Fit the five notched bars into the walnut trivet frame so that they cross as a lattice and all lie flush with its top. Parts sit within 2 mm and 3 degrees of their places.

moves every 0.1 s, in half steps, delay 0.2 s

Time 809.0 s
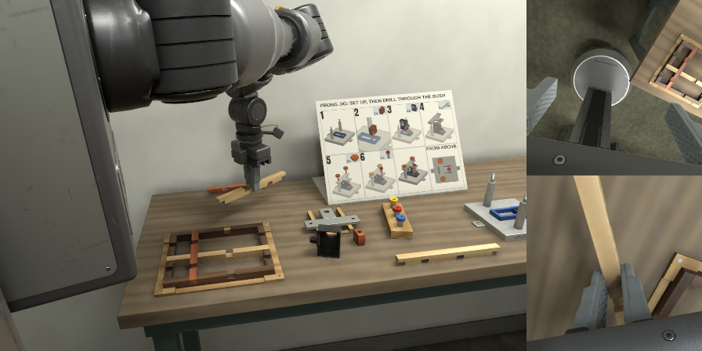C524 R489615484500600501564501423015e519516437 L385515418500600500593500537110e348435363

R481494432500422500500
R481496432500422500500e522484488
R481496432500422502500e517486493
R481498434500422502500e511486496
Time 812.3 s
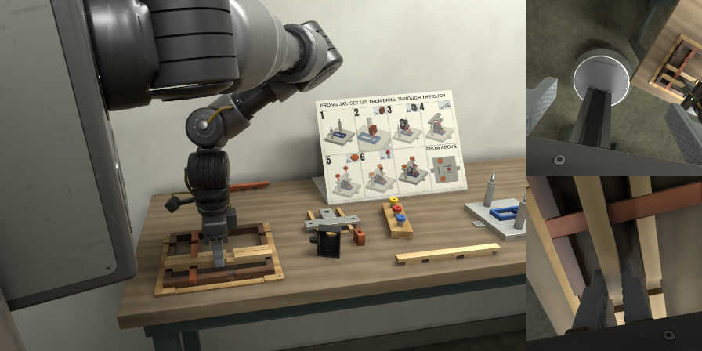C524 R471627420499600501487499599015e521524435 L385515418500600500593500537110e348435363

R496502497
R494502499
R496504499
R496506501
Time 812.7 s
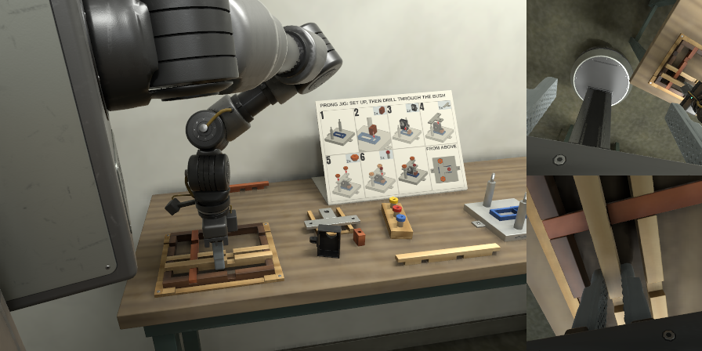C524 R471628420499600501487499599015e521525435 L385515418500600500593500537110e348435363

R500506500
R502508500
R502510500
R502510500
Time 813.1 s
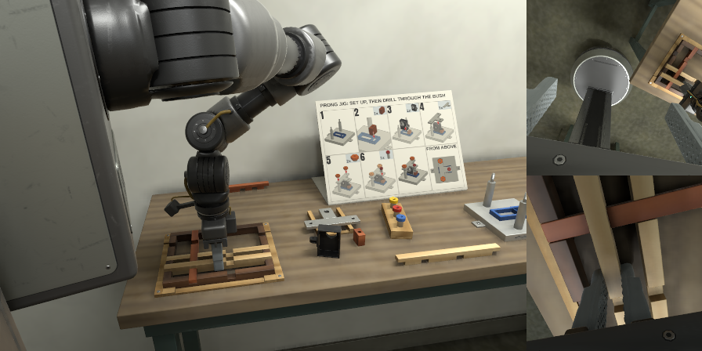C524 R471629420499600500487499599015e521526435 L385515418500600500593500537110e348435363

hold
hold
hold
hold
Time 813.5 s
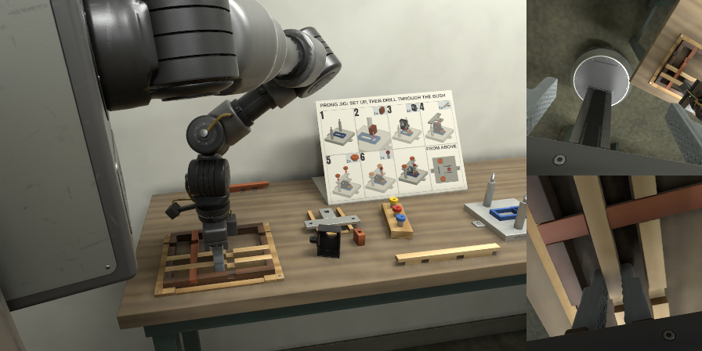C524 R471631420499600500487499599015e521527435 L385515418500600500593500537110e348435363

R500502500500500500518
hold
hold
hold
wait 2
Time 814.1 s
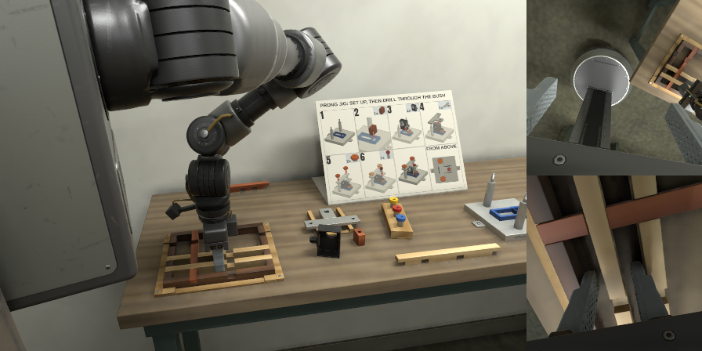C524 R471631420499600500488499599033e521527435 L385515418500600500593500537110e348435363

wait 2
R500476500
R501450504502500500500
R500428522504500501500
R501424545504500501500
R502434573506500501500
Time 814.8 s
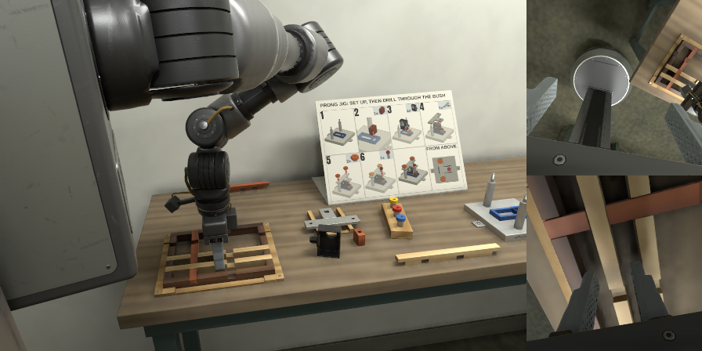C524 R471625421499600501487499599033e521524435 L385515418500600500593500537110e348435363

R503450592506498499500
R504464606508500499500e508464499
R503472614510500502500e500468500
R503476616510500502500
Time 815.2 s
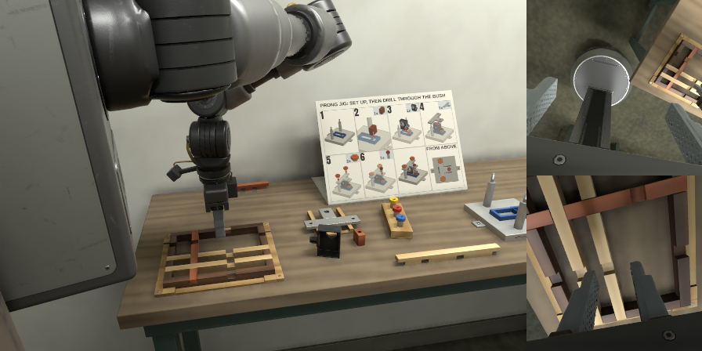C524 R472614435499600505487495599033e525515434 L385515418500600500593500537110e348435363

R503478616512498502500
R503480616512498500500
R503482616512500500500
R500484618512500502500
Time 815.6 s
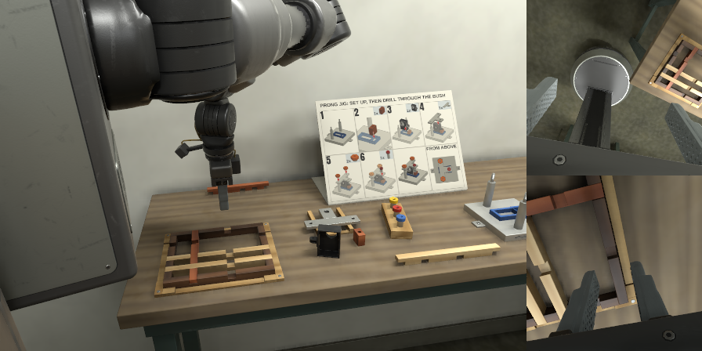C524 R472609457497599512487488598033e525510435 L385515418500600500593500537110e348435363

R502486618512500502500
R503490614512498502500
R503492614512500500500
R504496610512500500500
